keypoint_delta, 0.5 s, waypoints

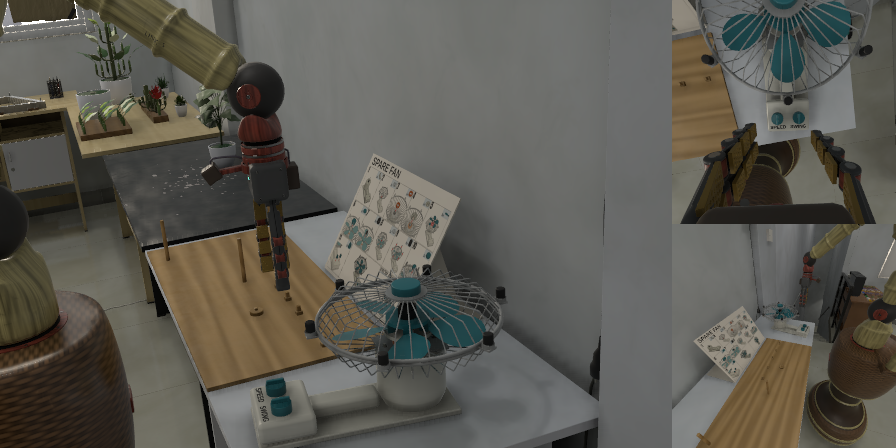R -130 469 1140, 1 100 1, 21 1 -98, 71. Base. Camera 1476, -3 33 94, 100 8 0

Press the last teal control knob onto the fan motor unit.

R510460495496501517504501480 B500500500
